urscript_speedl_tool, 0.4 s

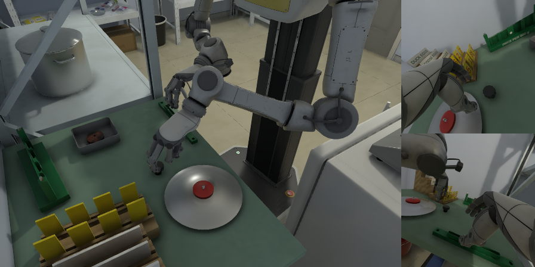R -56 546 759, -17 81 -56, -73 -49 -48, 62, tips 12 12 134, 25 90 136, 6 89 135, -11 90 131. L -96 554 524, -16 98 -9, 63 18 76, 60, tips 12 -12 134, 26 -89 136, 7 -89 135, -11 -44 70. Base. Camera 1476, 0 66 75, 100 0 0

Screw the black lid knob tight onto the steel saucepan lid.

speedl(in_tool([-0.002, 0.001, 0.000, 0.00, 0.00, 0.00]), a=5) # right
rq_move(103) # right
set_thumb([0.000, 0.000, 0.000]) # right
set_index([0.000, 0.000, 0.000]) # right
set_middle([0.000, 0.000, 0.000]) # right
set_ring([0.000, 0.000, 0.000]) # right
speedl(in_tool([0.089, -0.003, 0.036, -0.36, -0.17, -0.35]), a=5) # left
rq_move(105) # left
set_thumb([0.000, 0.000, 0.000]) # left
set_index([0.000, 0.000, 0.000]) # left
set_middle([0.000, 0.000, 0.000]) # left
set_ring([0.000, 0.003, 0.002]) # left
set_base([0.000, 0.000, 0.000])
